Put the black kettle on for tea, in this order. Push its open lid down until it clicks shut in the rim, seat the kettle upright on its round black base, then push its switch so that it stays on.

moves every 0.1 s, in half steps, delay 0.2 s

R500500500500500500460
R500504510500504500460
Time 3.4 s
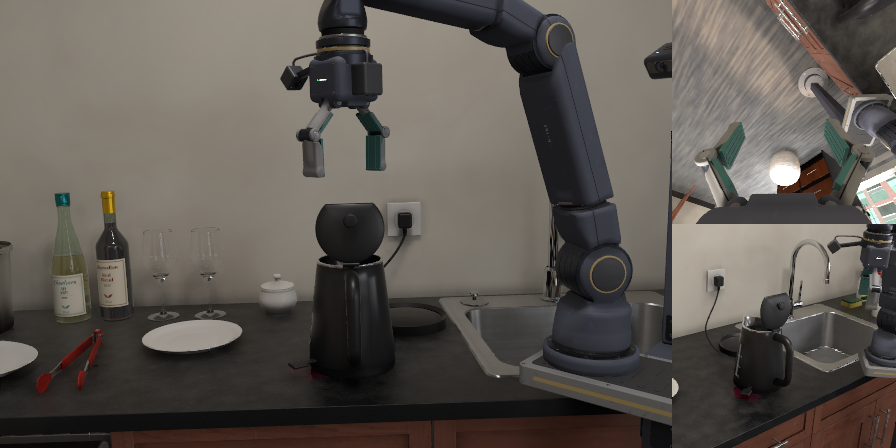C509 R507519442500600500570500572096e573481471

R501510527501510502460
R502516549504518502500
R502522569506526501500
R502526582506530501500
R503528586504530502500
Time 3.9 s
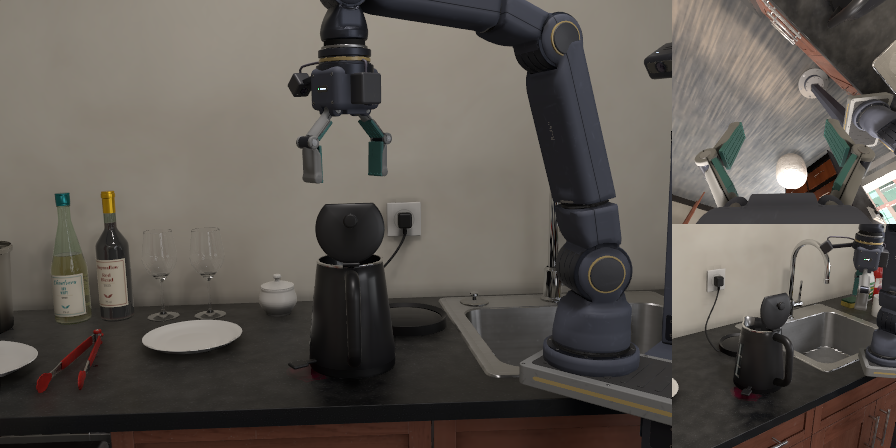C509 R507522450499600502577500564096e576480473

R503528586505532504500
R501528587507532502460
R502530589507532502460
R502530589507532502460
R503528586507532502460
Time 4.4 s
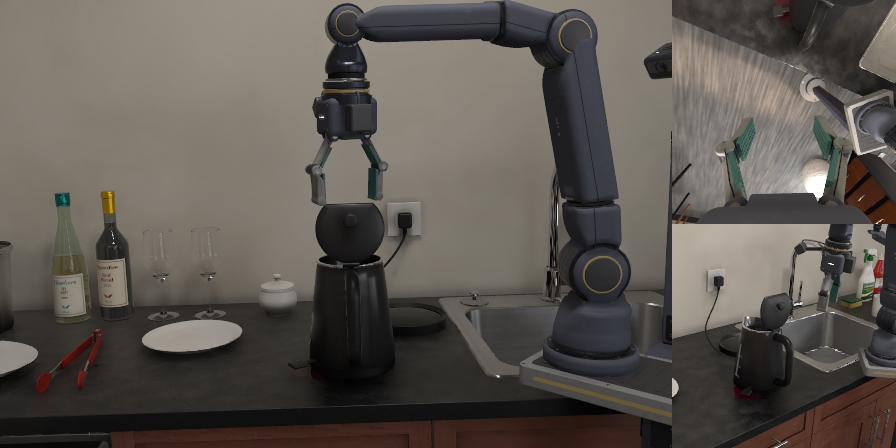C509 R508530475498600507592499538069e583478476

R503528583507530502460
R503524576506528501460
R502520566506524501463
R500516550504518502500
R500512533504512502500
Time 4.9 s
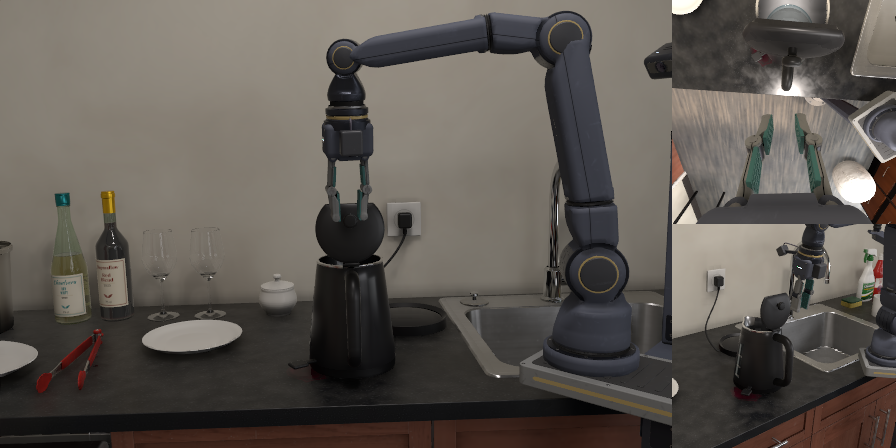C509 R508537495499599511599499512028e582479478

R502506519503508500500
R500502507
R498500501500500500500
hold
hold
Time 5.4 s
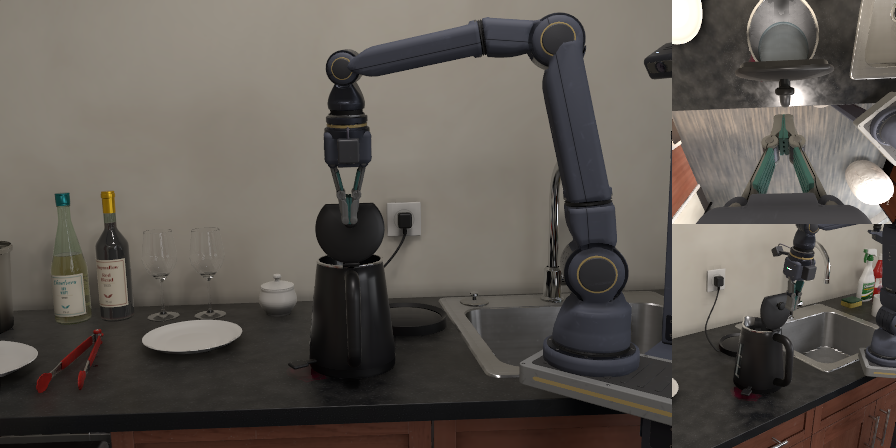C509 R508540504500599514600500501000e581479479

R501502512
R501504532
R502506549
R501506557
R500508563
R499512561
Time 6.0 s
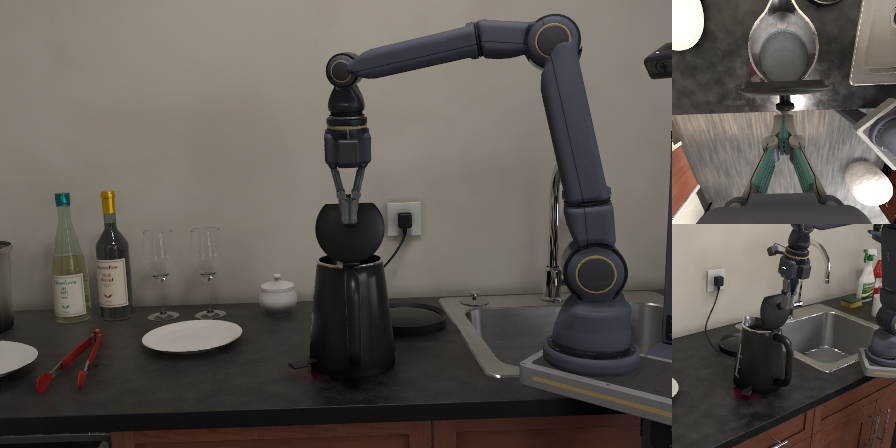C509 R509541510500599514600500502000e580479480

R498518560
R499524558
R500528553
R499526548
R499524538
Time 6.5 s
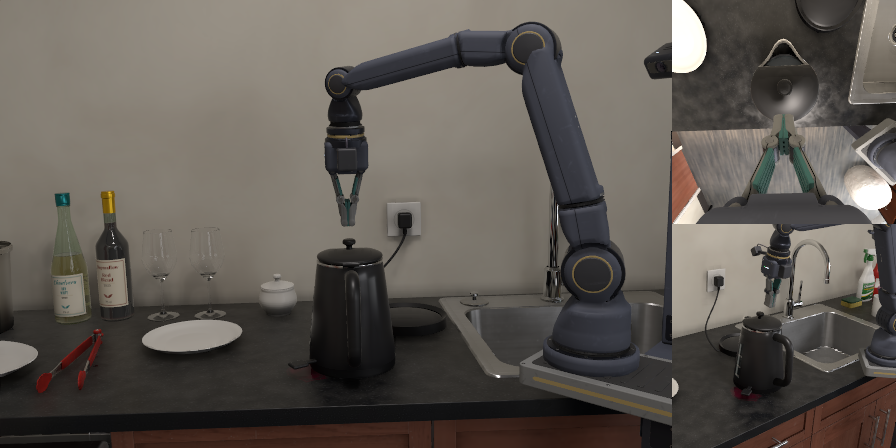C509 R508545527500599514600500502000e574481485

R500522523
R500520513
R501520504
R500520500
R499524498
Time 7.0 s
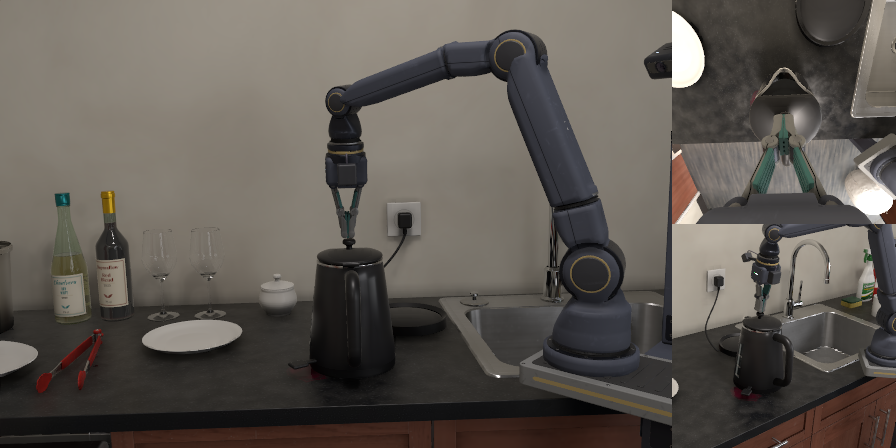C509 R508552536500599514600500502000e570482489

R500524497
R500500500500500500500
hold
hold
hold
hold
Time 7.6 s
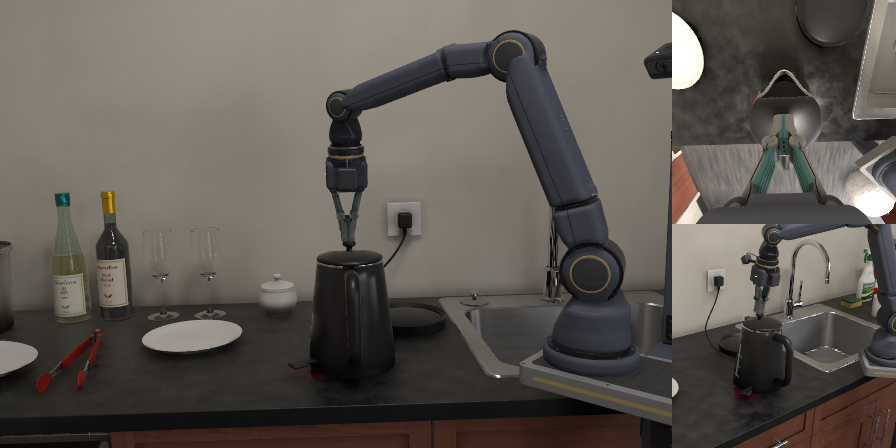C509 R508553536500599514600500502000e570483489

R500480500
R500462493500500500540
R500468467500500500540
R500486437500500500540
R501510419500500500540
R502530413500500500540
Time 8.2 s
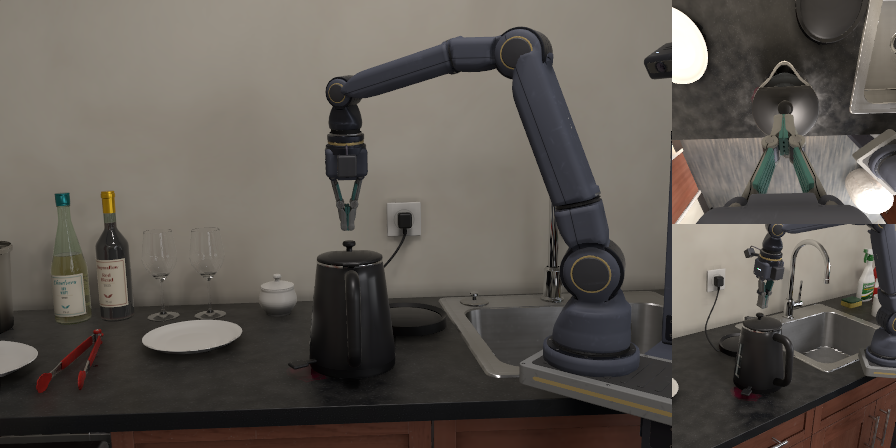C509 R508547531499599514600500502000e572482487

R501540429500500500540
R502542446500500500540
R502534463500500500538
R499524476
R499512488
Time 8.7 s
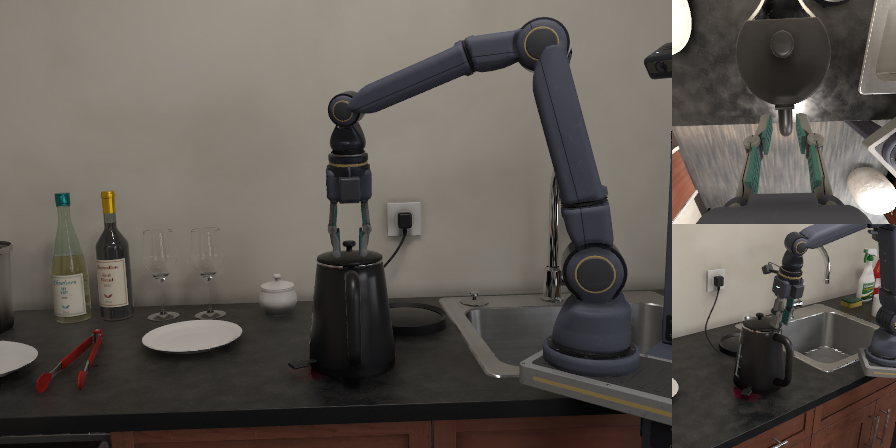C509 R509555513499599515600500502031e577480482

R500504497
hold
hold
R501520504
R500540507
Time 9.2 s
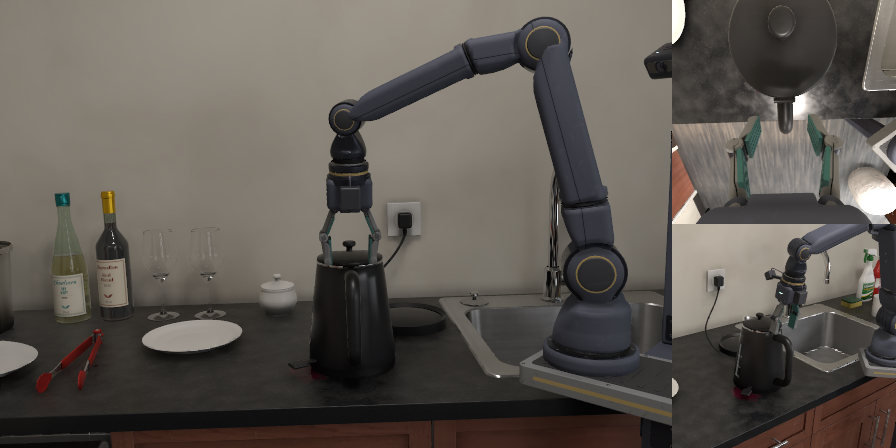C509 R509558510499599515600500502060e577480481

R502556509
R502566509500500500482
R502564509
R500556507
R499542506
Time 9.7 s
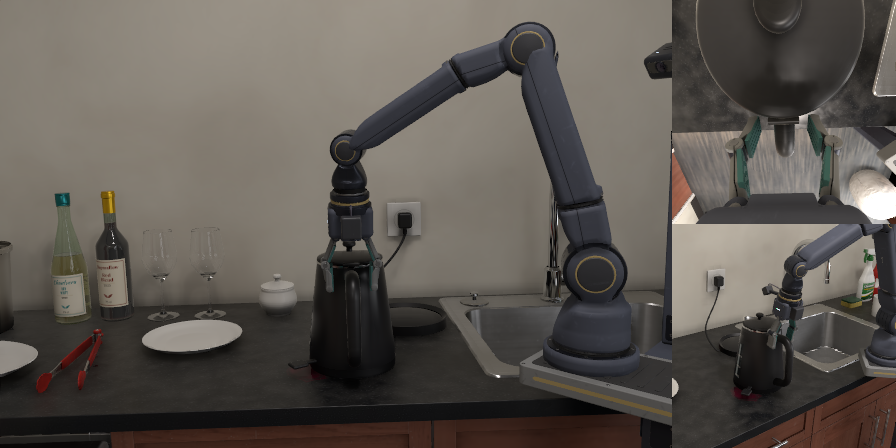C509 R509572512500599514600500502060e573481483

R501528504
R501514502
hold
R500500500
hold
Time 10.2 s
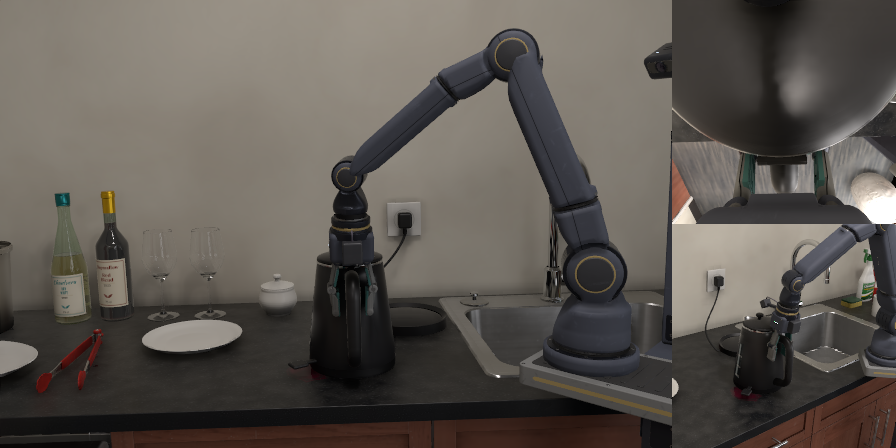C509 R509580513500599515600500502042e568483484

hold
hold
R500500500500500500460
R500500500500500500460
R500500500500500500460
hold
hold
R500500500500500500464
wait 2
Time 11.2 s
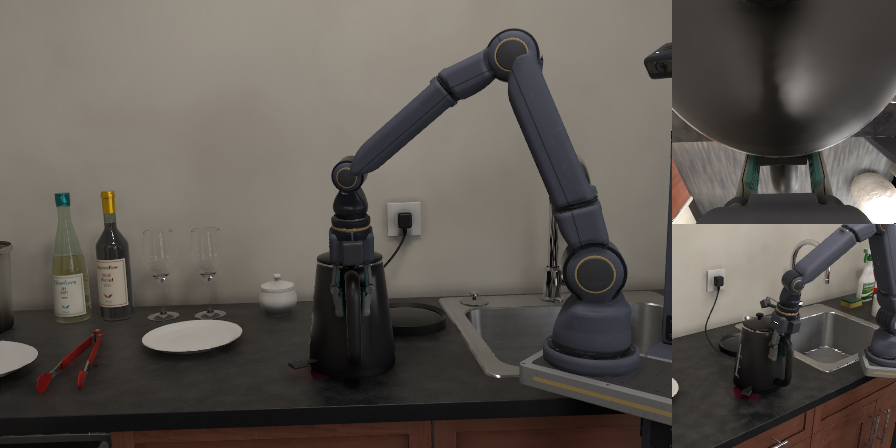C509 R509580513500599515600500502028e568483484

hold
hold
R500500503500500500500
hold
R498492504
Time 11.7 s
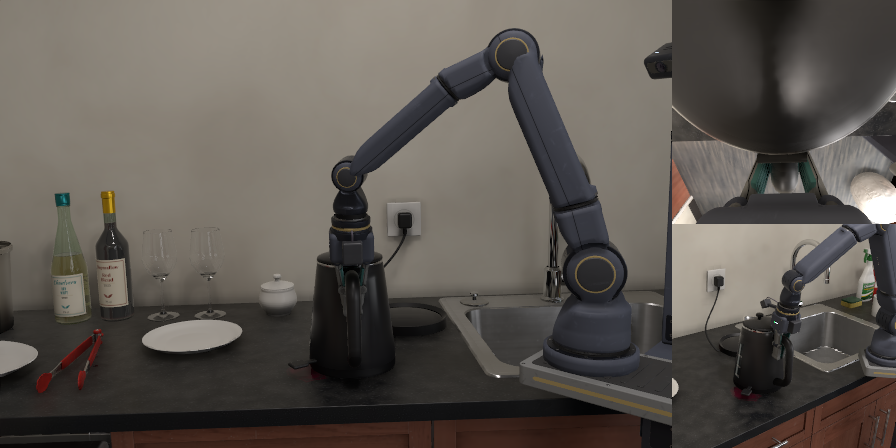C509 R509580513500599514600500502006e568483484

R498476504
R500458507
R504446512
R505440514
R503450510
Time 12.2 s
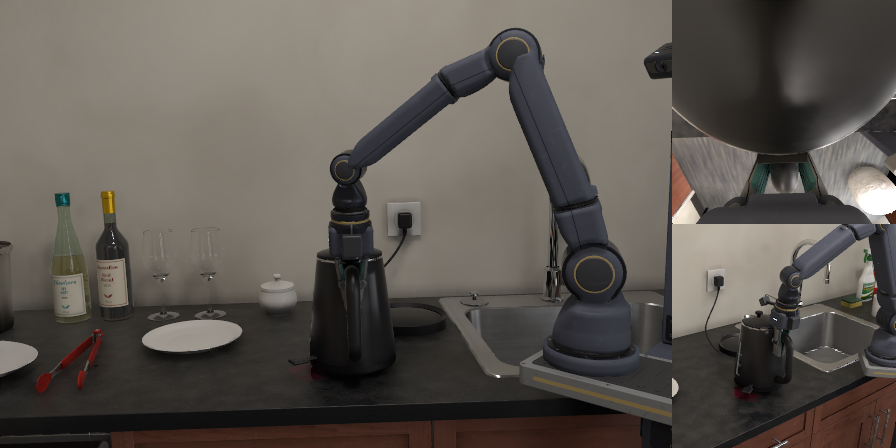C509 R509577513500599511600500502005e569482485

R503470508
R504484505
R501490502
hold
hold
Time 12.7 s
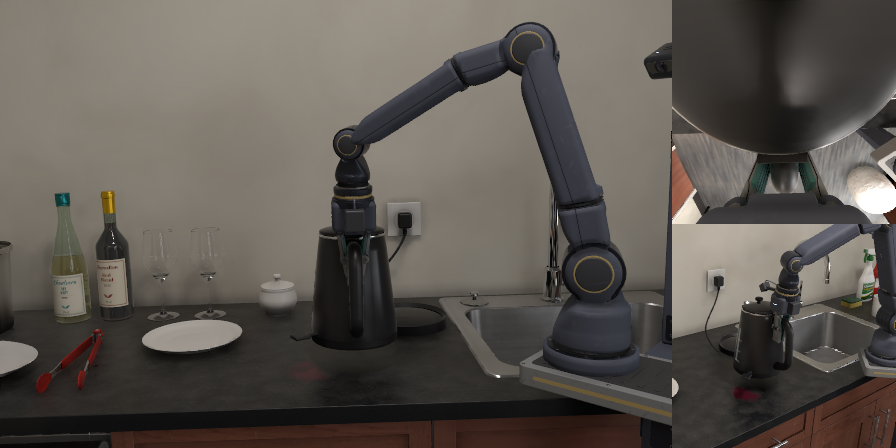C509 R510568516500599512600500502005e574481484

R510490520510500500500
R523488543
R538486569
R546484583508500501500
R550484592
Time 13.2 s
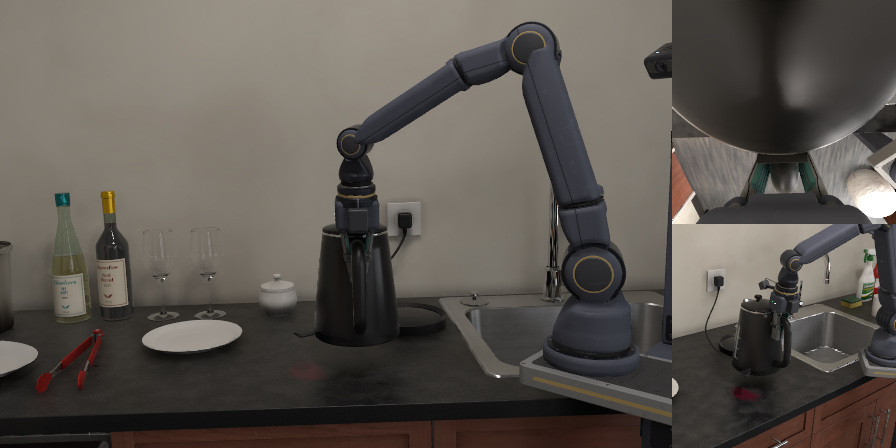C509 R512568518500599513600500502005e575481484

R550484592
R551484594509500498500
R550482592
R550484592
R547490588510502500500
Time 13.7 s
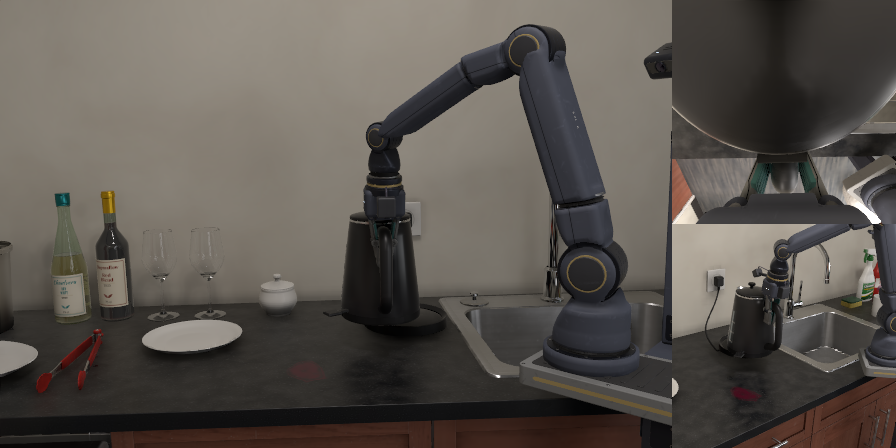C509 R526566544499599514600501503005e577481489

R539502574
R530514555
R518520534
R510516520
R503506508
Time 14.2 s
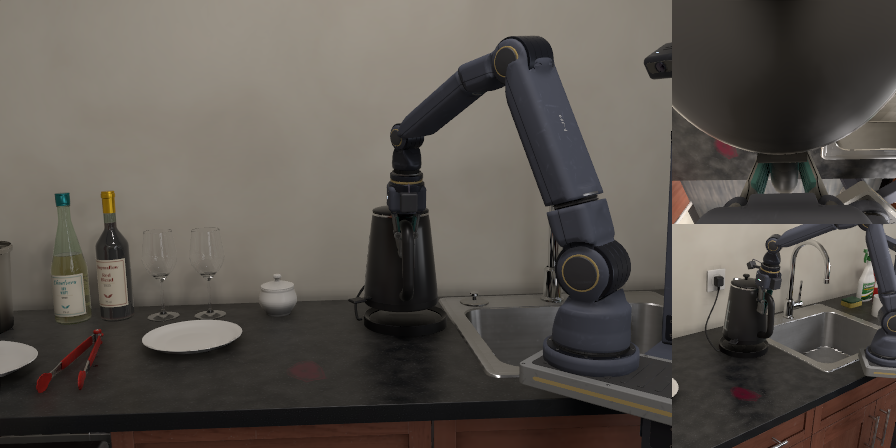C509 R538568566499599515600501502005e575483498

R500496503
hold
hold
R500500500
R501510502504498499500
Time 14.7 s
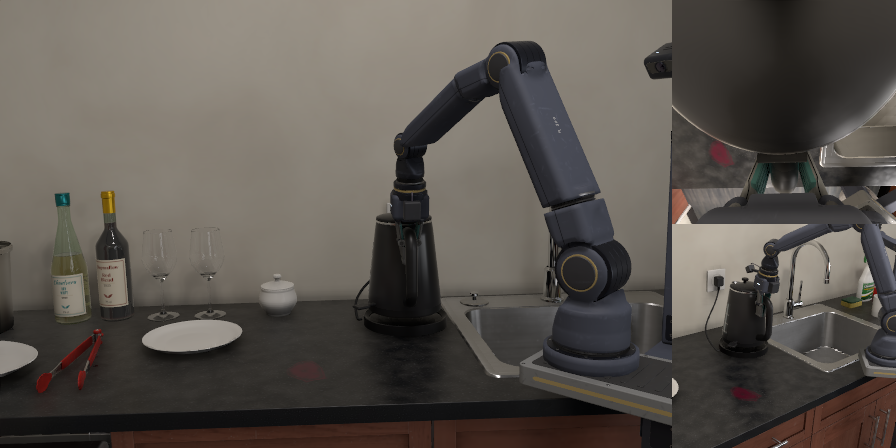C509 R539572569499599516600501502005e573485501

R501514502
R500518503498500501540
R500510500500502500540
R502498499504502499540
R500498497504500499540
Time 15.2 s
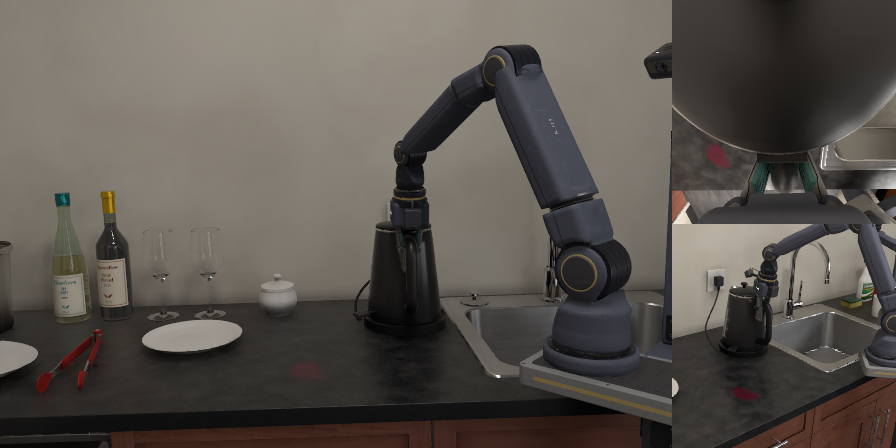C509 R539576569499599513600501503005e572486503

R502498499502500499540
R502502499500500500540
R502502499500500500540
R500502500500500500532
hold
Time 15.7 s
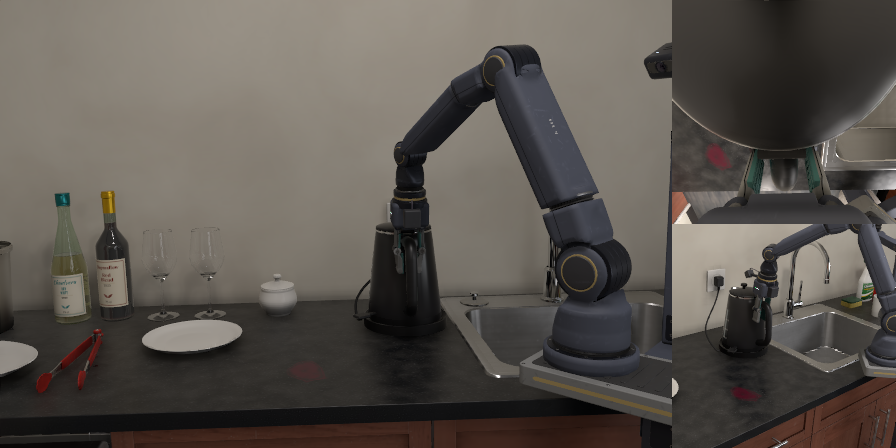C509 R539576569499599514600501502023e572486503

R500500500
hold
hold
hold
hold
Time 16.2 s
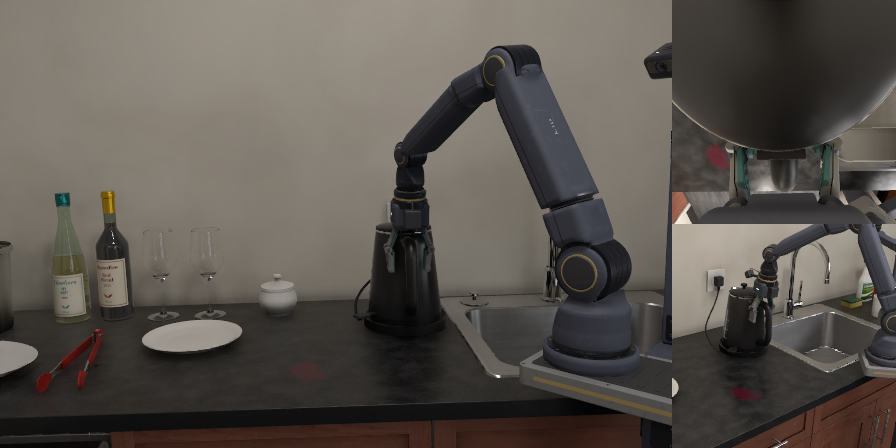C509 R539576569499599515600501502060e572486503

R500480497
R500456497
R501430494
R497414492502504499500
R480416487503514498500
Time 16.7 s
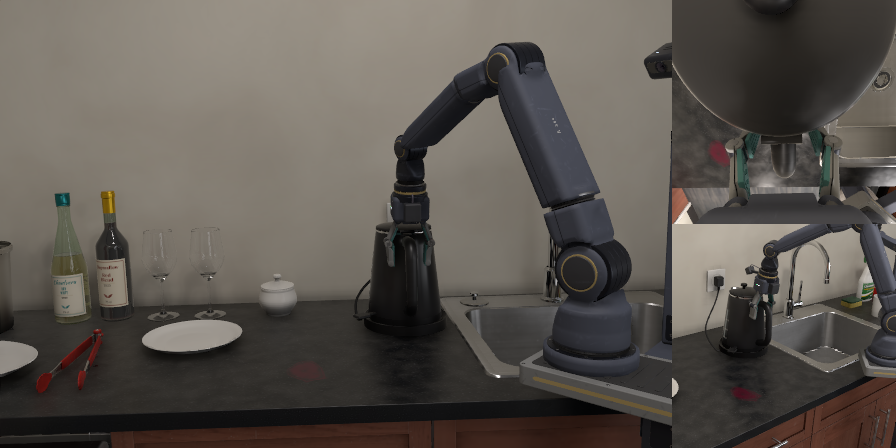C509 R539571569499599515600501502060e574485501

R461430485504524499460
R433464488506528498460
R412504494506526498460
R411538502506526498500
R426562511506528498500
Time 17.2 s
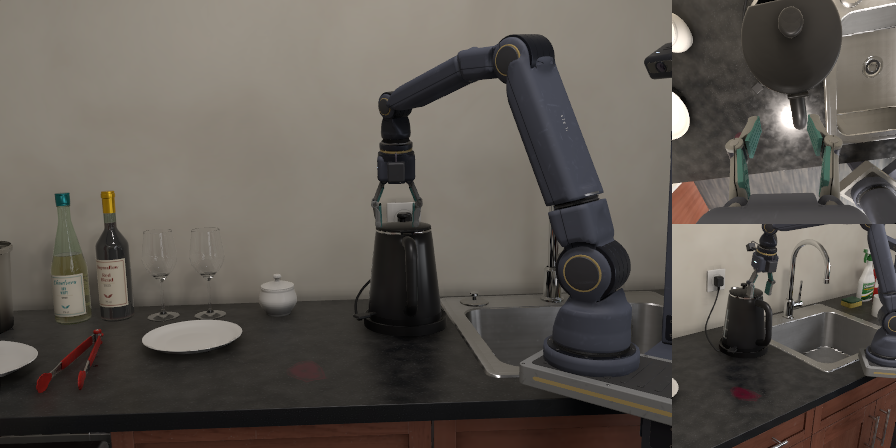C509 R531552566503598518599500487060e573483496

R452582519506528501460
R474594525506526501460
R485598527506524501461
R491598524506522501500
R498588517504514499500
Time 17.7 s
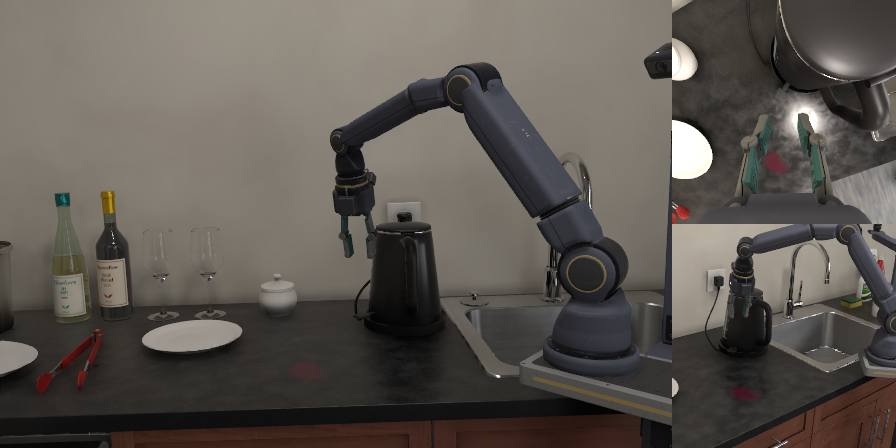C509 R514570569510597521592499462030e556493504

R501570512
R503550508
R505532504
R504516502
hold
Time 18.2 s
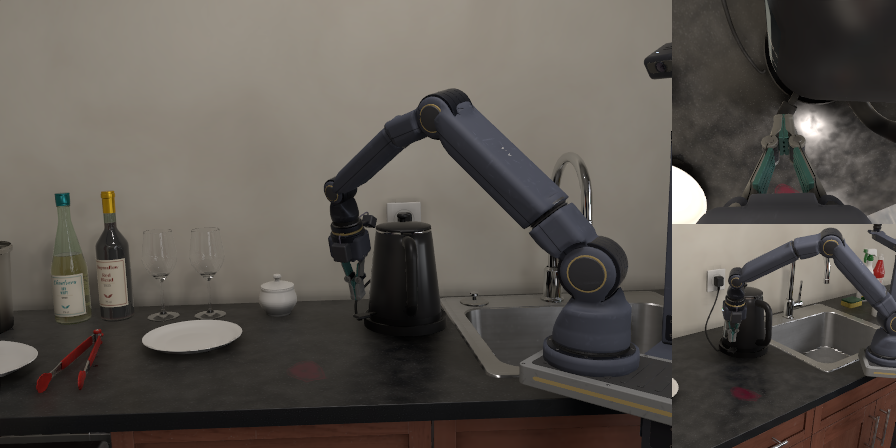C509 R513590573513596523588500452000e547502509

R500500500
hold
R500502500
R500512500
R503524500
R503526500
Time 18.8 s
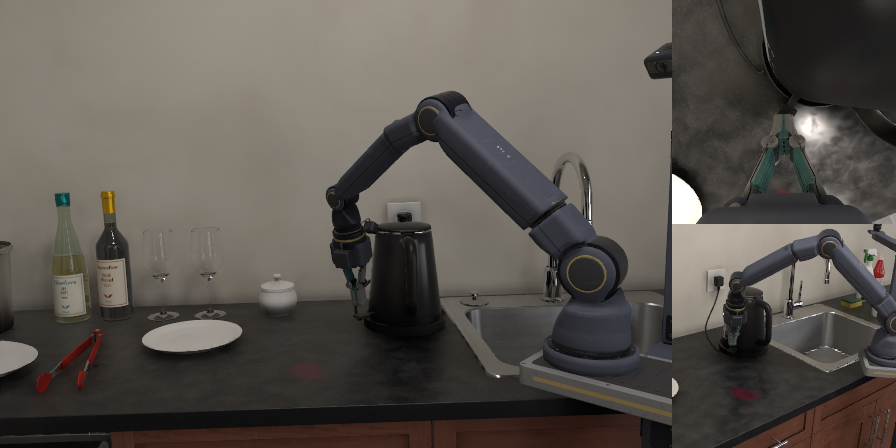C509 R514594574512597523588500452000e547503509

R503522500
R500518500
R500516500
R500518500
R500516500
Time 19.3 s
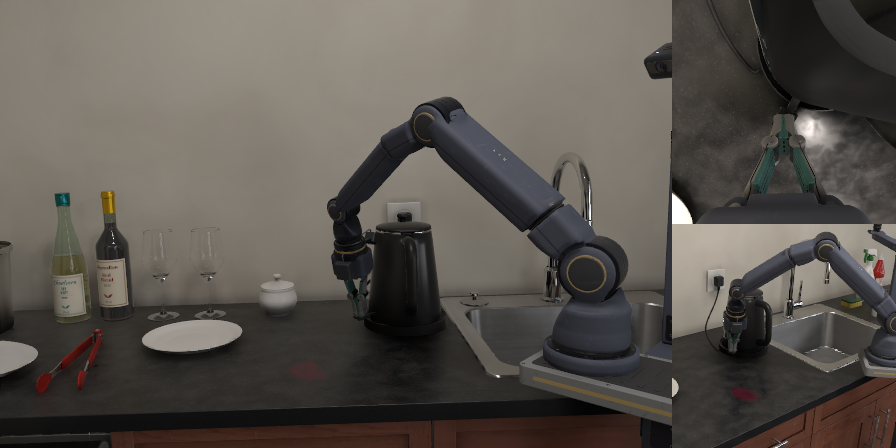C509 R514600574513597523588500452000e546505511

R500508500
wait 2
R497486500
R495464496
R488438491
R484424482500500500540
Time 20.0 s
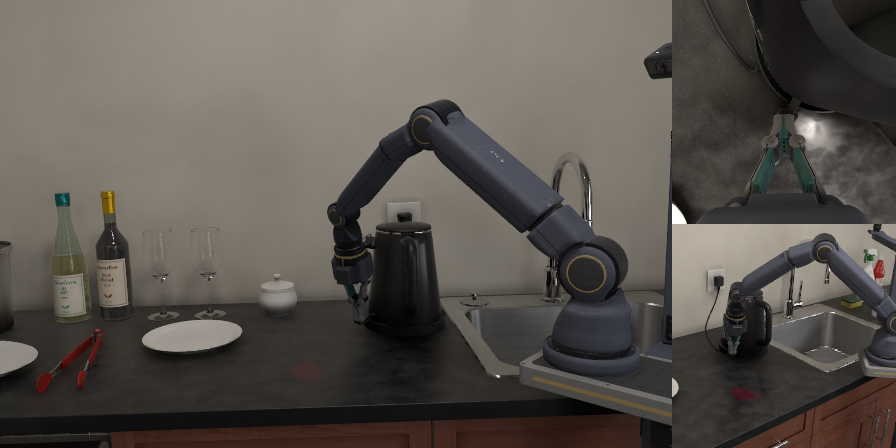C509 R514601574513597523588500452000e545506511

R480420470500502500540
R475420461500500500540
R476422458500500500540
R476428458500500500540
R477438463499500498540
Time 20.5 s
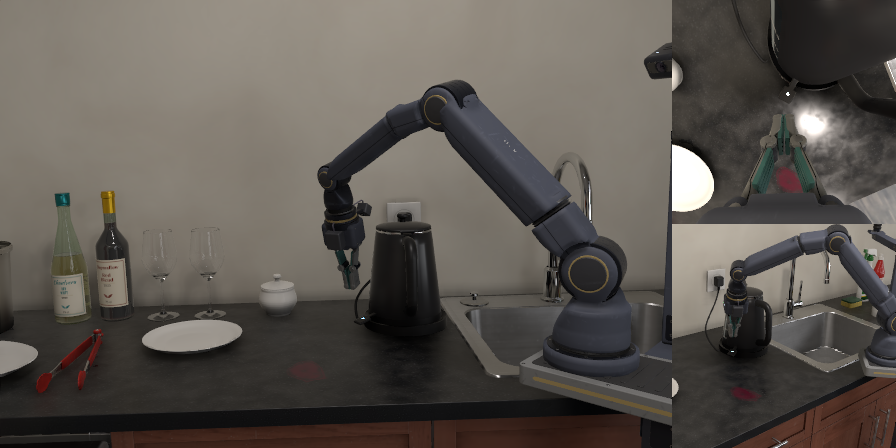C509 R509581567512597523588501452003e549498503

R481448469499500498540
R487462477500500500540
R492476486500500500540
R496490495500500500540
R499498498500500500540
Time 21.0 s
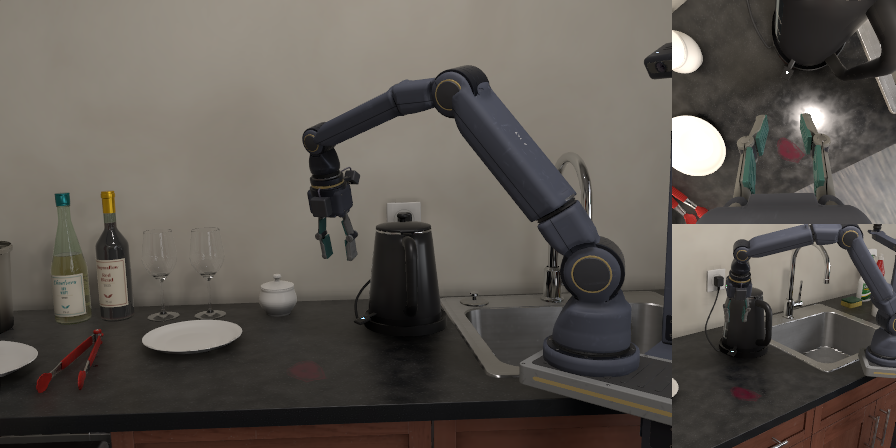C509 R504566558512596523588500452042e552493497

R499500498500500500532
R500500500
hold
hold
hold
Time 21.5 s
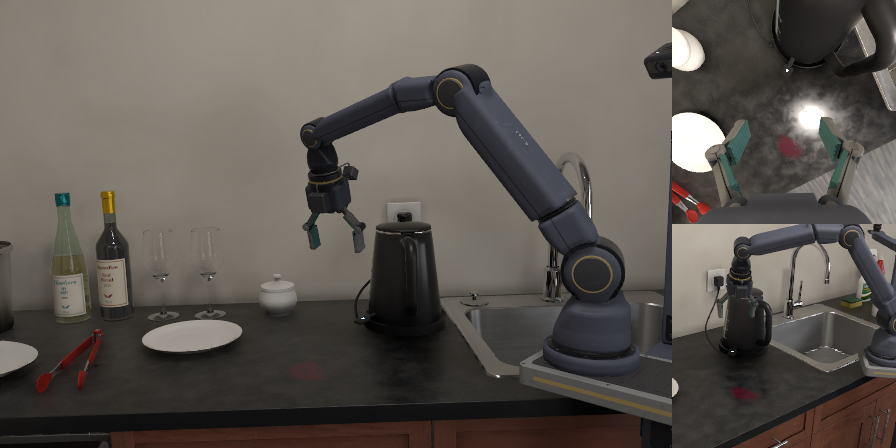C509 R503563557512596523588500452090e552493496

hold
hold
hold
hold
hold
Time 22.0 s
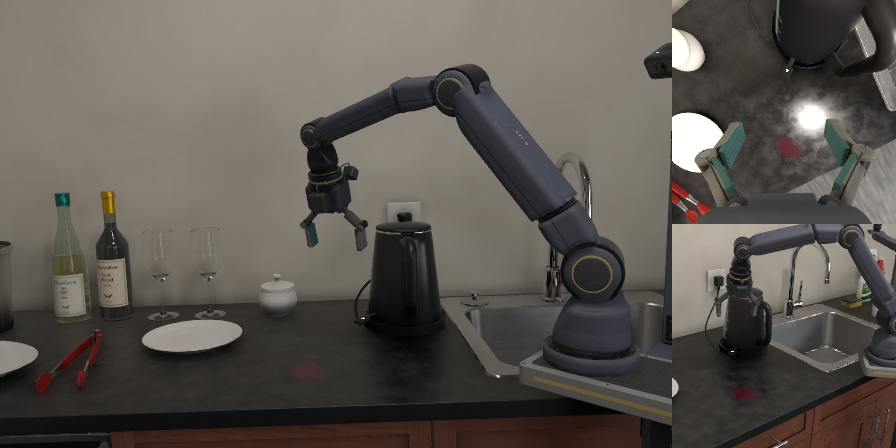C509 R503563557512596523588500452096e552493497

hold
hold
hold
hold
hold
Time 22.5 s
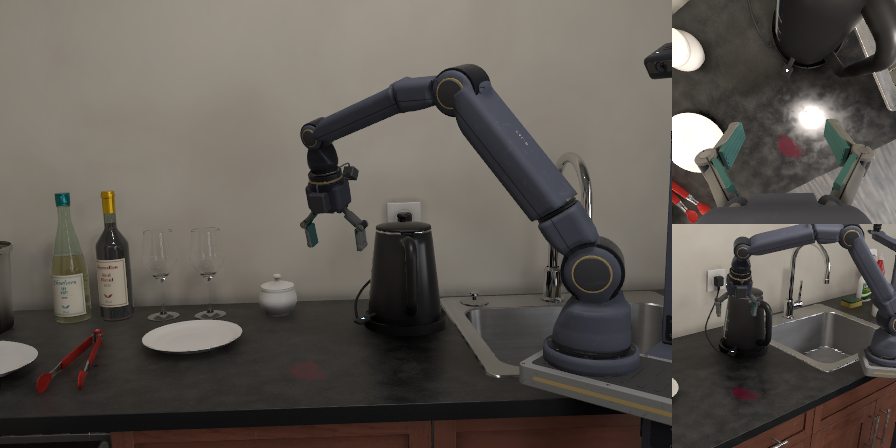C509 R503563557512596523588500452096e552493497

done
